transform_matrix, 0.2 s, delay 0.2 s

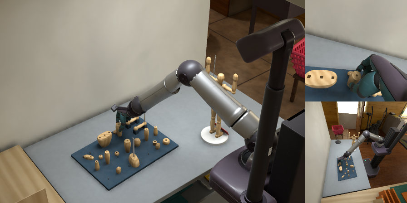R 727 166 75, 8 24 -97, 95 -32 0, 12, tips 15 29 124, 15 68 125, 7 44 69, -10 40 61, -21 39 55. Base. Camera -688 1086 1517, 62 -49 -61, -62 -79 0
matrix: 0.311 0.947 0.083 0.727 0.915 -0.322 0.244 0.166 0.258 0.000 -0.966 0.075; gripper: 0.012; thumb: 0.015 0.029 0.124; index: 0.015 0.068 0.125; middle: 0.007 0.044 0.069; ring: -0.010 0.040 0.061; little: -0.021 0.039 0.055
base: 0.000 0.000 0.000

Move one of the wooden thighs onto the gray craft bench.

matrix: 0.524 0.840 0.142 0.728 0.812 -0.543 0.216 0.132 0.258 0.002 -0.966 0.169; gripper: 0.000; thumb: 0.016 0.042 0.121; index: 0.017 0.056 0.122; middle: 0.007 0.044 0.065; ring: -0.010 0.041 0.058; little: -0.021 0.040 0.052
